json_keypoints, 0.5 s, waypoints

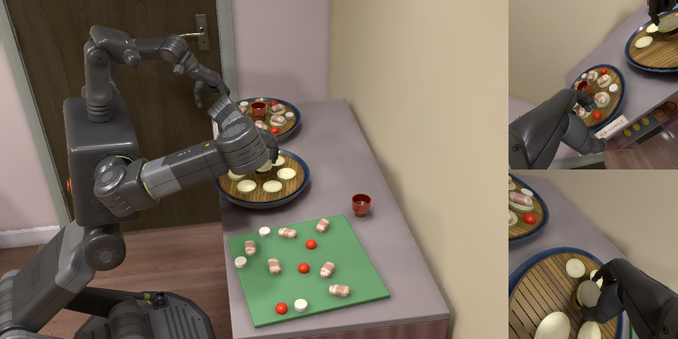R 468 -42 82, 0 -1 -100, 100 -7 0, 35, tips 15 11 125, 15 77 125, 6 44 71, -9 40 63, -22 39 56. L 402 296 118, -1 0 -100, -97 26 0, 62, tips 15 -8 124, 24 -85 126, 6 -86 126, -10 -40 66, -22 -39 60. Base. Camera 54 -1394 1063, 22 78 -58, 95 -31 -5
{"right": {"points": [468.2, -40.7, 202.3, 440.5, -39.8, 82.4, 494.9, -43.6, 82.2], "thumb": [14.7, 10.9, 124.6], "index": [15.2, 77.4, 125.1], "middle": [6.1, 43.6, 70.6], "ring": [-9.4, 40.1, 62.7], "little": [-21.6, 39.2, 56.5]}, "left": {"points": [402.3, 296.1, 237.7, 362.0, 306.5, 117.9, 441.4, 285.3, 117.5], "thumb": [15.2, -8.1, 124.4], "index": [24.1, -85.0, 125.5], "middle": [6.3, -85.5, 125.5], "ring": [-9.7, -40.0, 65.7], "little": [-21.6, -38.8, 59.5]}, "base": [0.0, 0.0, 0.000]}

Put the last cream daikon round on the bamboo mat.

{"right": {"points": [453.9, 34.7, 176.5, 433.4, 34.5, 56.5, 474.3, 35.8, 56.5], "thumb": [15.3, 13.1, 124.6], "index": [15.3, 75.0, 124.9], "middle": [6.0, 43.5, 71.2], "ring": [-9.5, 40.2, 62.7], "little": [-21.3, 39.2, 57.3]}, "left": {"points": [401.9, 295.6, 237.9, 361.5, 306.0, 118.0, 441.1, 284.8, 117.7], "thumb": [15.4, -7.3, 124.4], "index": [24.0, -85.2, 125.5], "middle": [6.3, -85.7, 125.6], "ring": [-9.7, -40.1, 65.8], "little": [-21.1, -39.1, 59.6]}, "base": [-0.3, 0.1, 0.000]}
